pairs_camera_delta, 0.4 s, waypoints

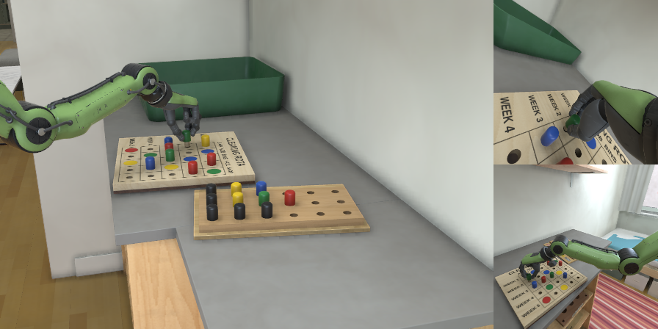R -157 -81 1470, 16 85 50, 65 -47 60, 15, tips 14 31 124, 24 61 126, 6 62 125, -10 43 57. Base. Camera 1299, -1 -94 -35

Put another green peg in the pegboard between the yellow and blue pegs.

position x=+0 y=+6 z=+2 grip=-15 thumb thumb_x=+1 thumb_y=+8 thumb_z=-2 index index_x=-1 index_y=-5 index_z=-1 middle middle_x=+0 middle_y=-2 middle_z=-1 ring ring_x=+0 ring_y=+0 ring_z=-1 | base forward=+0 left=+0 turn_left=+0.0
